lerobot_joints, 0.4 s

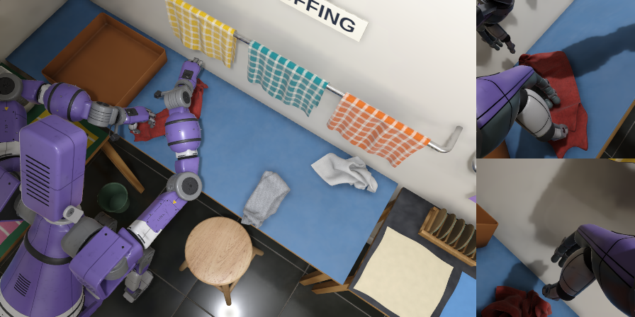R joints 114 8 -56 63 32 -51 30, 790 45 877, 44 17 -88, 83 32 47, 40, tips 15 19 125, 21 74 125, 4 74 125, -13 75 122. L joints 146 48 -105 124 66 -61 61, 527 82 811, 0 0 -100, -92 40 0, 38, tips 15 -21 124, 21 -74 126, 4 -75 125, -12 -73 122. Torso joints 215. Base. Camera 209 -551 2126, 30 19 -93, 57 -82 1
{"right_j1.pos": 113.9, "right_j2.pos": 8.0, "right_j3.pos": -56.0, "right_j4.pos": 62.9, "right_j5.pos": 32.0, "right_j6.pos": -50.7, "right_j7.pos": 29.9, "right_grip.pos": 42, "right_thumb_x.pos": 14.8, "right_thumb_y.pos": 18.8, "right_thumb_z.pos": 124.6, "right_index_x.pos": 21.0, "right_index_y.pos": 74.1, "right_index_z.pos": 125.3, "right_middle_x.pos": 3.9, "right_middle_y.pos": 74.2, "right_middle_z.pos": 125.2, "right_ring_x.pos": -12.6, "right_ring_y.pos": 74.6, "right_ring_z.pos": 121.7, "left_j1.pos": 145.5, "left_j2.pos": 47.6, "left_j3.pos": -104.6, "left_j4.pos": 123.5, "left_j5.pos": 65.7, "left_j6.pos": -60.6, "left_j7.pos": 61.3, "left_grip.pos": 40, "left_thumb_x.pos": 15.0, "left_thumb_y.pos": -21.2, "left_thumb_z.pos": 124.4, "left_index_x.pos": 21.1, "left_index_y.pos": -73.9, "left_index_z.pos": 125.5, "left_middle_x.pos": 3.7, "left_middle_y.pos": -74.6, "left_middle_z.pos": 125.5, "left_ring_x.pos": -12.2, "left_ring_y.pos": -73.5, "left_ring_z.pos": 121.9, "t1.pos": 214.8, "forward.pos": 0.0, "left.pos": 0.0, "turn_left.pos": 0.0}

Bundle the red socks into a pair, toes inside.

{"right_j1.pos": 115.0, "right_j2.pos": 12.3, "right_j3.pos": -54.7, "right_j4.pos": 66.4, "right_j5.pos": 42.0, "right_j6.pos": -53.2, "right_j7.pos": 21.1, "right_grip.pos": 42, "right_thumb_x.pos": 14.9, "right_thumb_y.pos": 18.5, "right_thumb_z.pos": 124.6, "right_index_x.pos": 21.1, "right_index_y.pos": 74.7, "right_index_z.pos": 125.3, "right_middle_x.pos": 3.9, "right_middle_y.pos": 74.5, "right_middle_z.pos": 125.1, "right_ring_x.pos": -13.2, "right_ring_y.pos": 74.7, "right_ring_z.pos": 122.2, "left_j1.pos": 146.0, "left_j2.pos": 47.6, "left_j3.pos": -104.2, "left_j4.pos": 123.5, "left_j5.pos": 66.5, "left_j6.pos": -61.0, "left_j7.pos": 60.9, "left_grip.pos": 44, "left_thumb_x.pos": 15.0, "left_thumb_y.pos": -18.6, "left_thumb_z.pos": 124.3, "left_index_x.pos": 21.0, "left_index_y.pos": -75.2, "left_index_z.pos": 125.5, "left_middle_x.pos": 3.7, "left_middle_y.pos": -75.6, "left_middle_z.pos": 125.7, "left_ring_x.pos": -12.1, "left_ring_y.pos": -75.9, "left_ring_z.pos": 121.8, "t1.pos": 214.8, "forward.pos": -0.2, "left.pos": 0.0, "turn_left.pos": 0.0}
